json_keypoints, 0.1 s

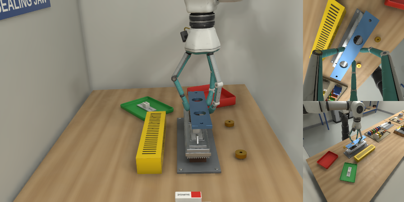R 489 -202 105, 0 0 -100, -100 -5 0, 52, tips 0 -38 199, 26 15 198, -25 15 198. Base. Camera 508 583 429, 13 -92 -36, -99 -12 -7
{"arm": {"points": [488.6, -202.2, 224.8, 524.6, -200.0, 104.8, 452.6, -203.4, 104.8], "thumb": [0.0, -38.3, 199.5], "index": [25.5, 15.4, 198.5], "middle": [-24.8, 15.5, 198.4]}, "base": [0.0, 0.0, 0.000]}

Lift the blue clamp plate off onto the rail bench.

{"arm": {"points": [450.1, -206.5, 221.6, 478.6, -204.6, 101.6, 421.5, -207.3, 101.6], "thumb": [0.0, -23.2, 196.6], "index": [21.9, 5.2, 196.6], "middle": [-22.8, 5.8, 196.6]}}
